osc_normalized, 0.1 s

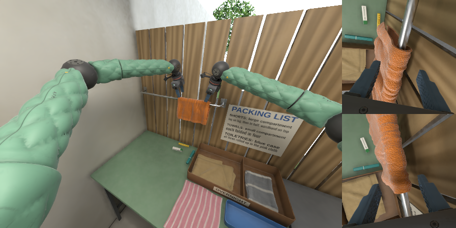R 950 -35 558, 39 18 -90, 91 -24 34, 59. L 1001 162 558, 30 -19 -93, 91 -24 34, 59. Base. Camera 158 24 819, 86 22 -46, 25 -97 0

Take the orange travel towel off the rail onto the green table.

[0.014, -0.010, -0.052, 0.000, 0.000, 0.000, -0.07, 0.019, -0.005, -0.052, 0.000, 0.000, 0.000, -0.07, 0.000, 0.000, 0.000]
